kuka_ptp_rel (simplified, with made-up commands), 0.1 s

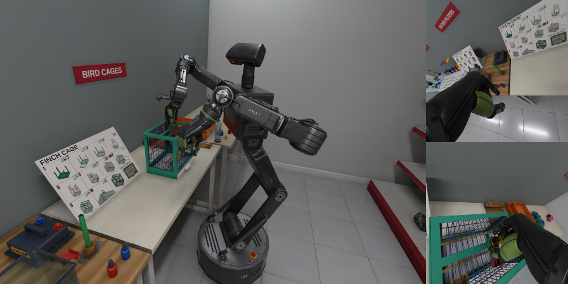R joints 123 14 -116 108 100 -100 159, 422 -106 283, 5 0 -100, 27 -96 2, 28, tips 15 25 125, 22 68 126, 4 69 126, -13 65 121, -28 67 109. L joints 76 97 -51 122 88 -77 27, 376 411 353, -1 0 -100, -100 1 1, 10, tips 15 -29 125, 15 -64 126, 6 -43 74, -9 -40 66, -22 -39 60. Torso joints 468. Base. Camera 461 1068 691, -22 -88 -41, -97 22 5

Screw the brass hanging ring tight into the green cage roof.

R: PTP_REL {A1 1.33, A2 1.66, A3 -0.32, A4 4.23, A5 -4.50, A6 2.91, A7 -6.11}
R: GRIP(41.9)
R: SET_thumb({thumb_x 0.0, thumb_y -1.1, thumb_z 0.0})
R: SET_index({index_x -1.0, index_y 1.1, index_z 0.0})
R: SET_middle({middle_x 0.0, middle_y 1.0, middle_z 0.0})
R: SET_ring({ring_x 0.0, ring_y 1.0, ring_z 0.0})
L: PTP_REL {A1 0.07, A2 -0.02, A3 0.10, A4 0.03, A5 0.05, A6 -0.14, A7 0.03}
L: GRIP(9.8)
